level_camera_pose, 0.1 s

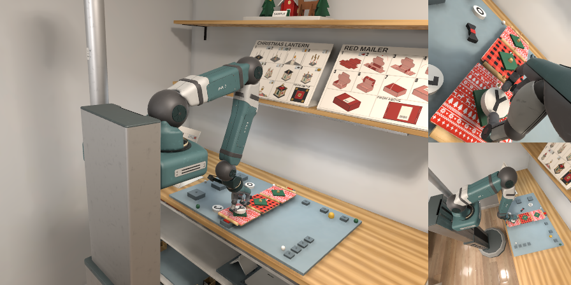R 141 648 1150, 1 100 0, 74 -1 67, 27, tips 16 18 107, 16 75 107, 6 45 63. Base. Camera 1582, 2 30 95, 100 -5 0
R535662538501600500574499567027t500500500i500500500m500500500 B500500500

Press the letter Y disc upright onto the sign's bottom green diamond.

R535663538501600500574499567012t500505499i501493498
